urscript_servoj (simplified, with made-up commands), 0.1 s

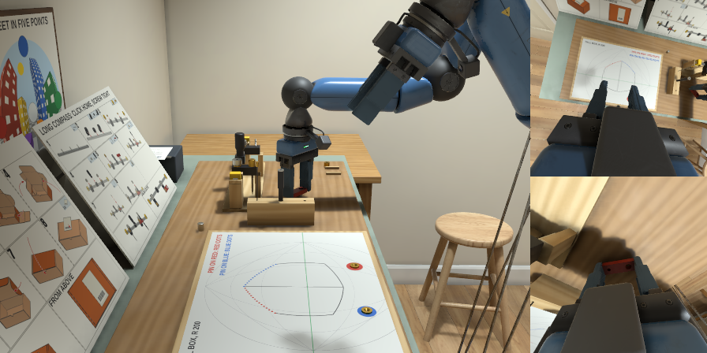R joints -4 16 76 0 -91 46, 534 -185 40, 0 -1 -100, -66 -75 0, 54. L joints 10 -1 145 6 -108 -6, 458 257 320, 59 0 -81, 0 -100 0, 40. Torso joints 826. Base. Camera 574 1010 475, 3 -95 -32, -100 -3 -1
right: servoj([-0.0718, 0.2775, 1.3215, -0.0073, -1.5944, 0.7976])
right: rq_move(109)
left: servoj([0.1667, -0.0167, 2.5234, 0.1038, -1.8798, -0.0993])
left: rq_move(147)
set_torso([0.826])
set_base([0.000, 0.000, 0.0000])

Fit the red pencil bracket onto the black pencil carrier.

right: servoj([-0.0132, 0.3183, 1.3448, -0.0062, -1.6582, 0.6340])
right: rq_move(136)
left: servoj([0.1644, -0.0157, 2.5221, 0.1019, -1.8797, -0.0983])
set_base([0.000, 0.000, -0.0001])
